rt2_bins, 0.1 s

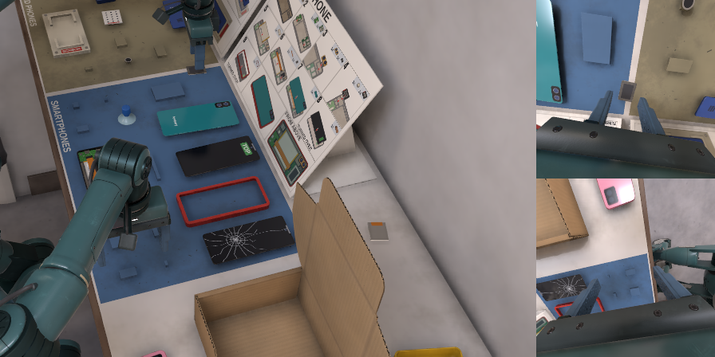R 330 -275 133, 0 -1 -100, -100 0 0, 92. L 604 271 42, 0 -1 -100, 10 99 -1, 44. Base. Camera 210 -1015 1151, 28 60 -75, 94 -35 8

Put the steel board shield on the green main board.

0 128 128 128 128 128 128 42 128 128 121 128 128 128 152 128 128 128
